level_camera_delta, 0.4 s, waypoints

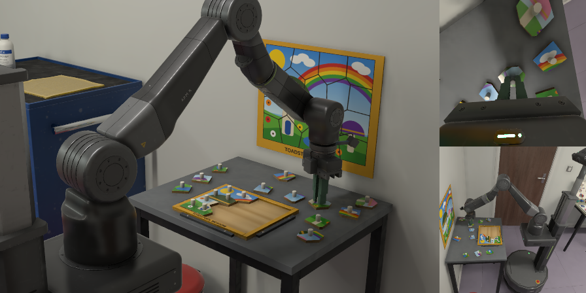R 265 632 1452, 0 100 0, 43 0 -90, 11. Base. Camera 1454, 0 32 95, 100 -1 0

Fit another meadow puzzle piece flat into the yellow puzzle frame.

R499489500500500500490 B500500500
